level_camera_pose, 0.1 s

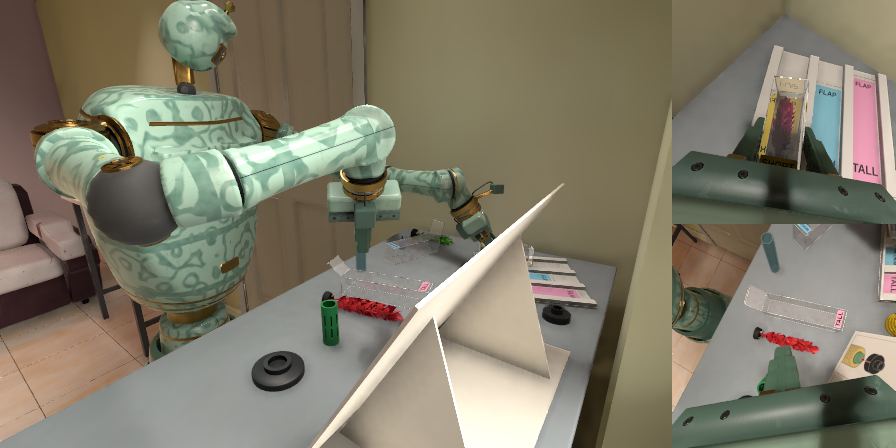R 37 227 597, 0 91 41, 100 0 -1, 0. L 380 347 816, 59 79 -18, -29 0 -96, 50. Base. Camera 1178, -1 30 95, 100 4 0
R509557399500591541600500499000 L595587454559579482471500404050 B500500500

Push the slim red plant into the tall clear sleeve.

R509557399500591541600500499001 L595587455558579482470500405044
